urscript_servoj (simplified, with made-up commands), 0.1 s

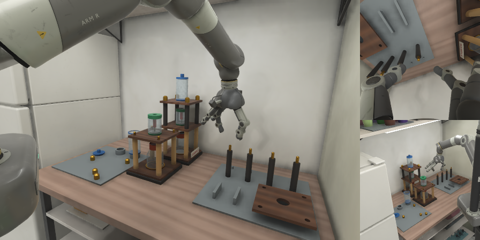R joints 6 50 24 68 -37 64 -90, 792 100 209, 19 7 -98, -1 100 6, 70, tips 0 -47 176, 30 125 157, 0 45 178, -30 124 157. Torso joints 801. Base. Camera 187 -419 417, 56 80 -21, 82 -57 2
servoj([0.1117, 0.8741, 0.4136, 1.1859, -0.6392, 1.1105, -1.5680])
rq_move(138)
set_thumb([0.000, -0.047, 0.176])
set_index([0.030, 0.125, 0.157])
set_middle([0.000, 0.045, 0.178])
set_ring([-0.030, 0.124, 0.157])
set_torso([0.801])
set_base([0.000, 0.000, 0.0000])

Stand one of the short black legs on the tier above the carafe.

servoj([0.1119, 0.9089, 0.4088, 1.1869, -0.6348, 1.0480, -1.5417])
rq_move(136)
set_thumb([0.000, -0.048, 0.176])
set_index([0.030, 0.126, 0.157])
set_middle([0.000, 0.046, 0.178])
set_base([0.000, 0.000, 0.0005])
